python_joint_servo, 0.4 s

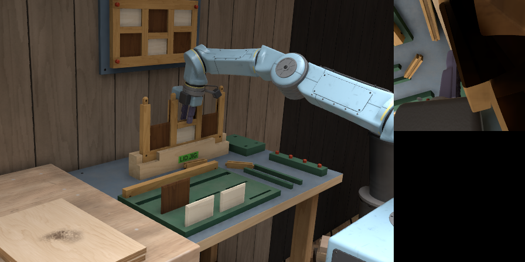R joints 7 73 34 26 -60 88 -109, 818 -10 139, 18 0 -98, 98 1 18, 17. Torso joints 587. Base. Camera -202 987 511, 67 -68 -28, -70 -71 5
arm.servo_j([0.128, 1.282, 0.595, 0.462, -1.048, 1.535, -1.894])
arm.gripper.move(0.017)
torso.move(0.587)
base.move(0.000, 0.000, 0.000)

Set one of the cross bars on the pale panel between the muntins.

arm.servo_j([0.119, 1.297, 0.591, 0.425, -1.050, 1.564, -1.919])
arm.gripper.move(0.031)
